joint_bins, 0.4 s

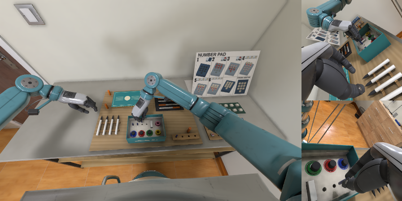R joints 57 6 -58 75 81 -91 -73, 403 28 897, -1 -1 -100, -64 77 0, 0, tips 15 38 125, 16 55 126, 7 44 64. L joints 38 58 -32 93 108 -77 -69, 436 275 953, 2 -20 -98, -7 98 -20, 17, tips 15 -25 125, 15 -70 125, 6 -43 74. Torso joints 343. Base. Camera 132 -5 1392, 62 -4 -78, -6 -100 0

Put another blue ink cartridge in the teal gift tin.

126 127 127 123 126 131 123 1 129 128 128 128 128 128 128 128 128 128 128 128 128 128 128 128 45 128 128 128 128 128 128 128 128 128 128 128 128 128
